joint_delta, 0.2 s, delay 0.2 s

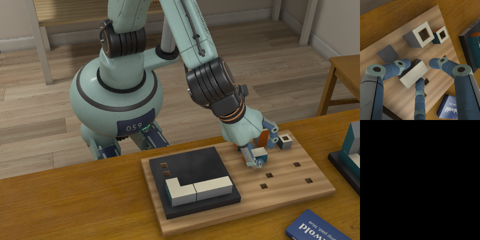R joints 6 15 96 40 57 -43, 538 76 49, 14 51 -85, 95 17 26, 39, tips 0 -28 147, 24 13 147, -24 14 147. Torso joints 30. Base. Camera 979 -424 658, -65 42 -63, 53 85 1

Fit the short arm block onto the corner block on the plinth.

R500501500500499500488t500506500i495498500m505497500
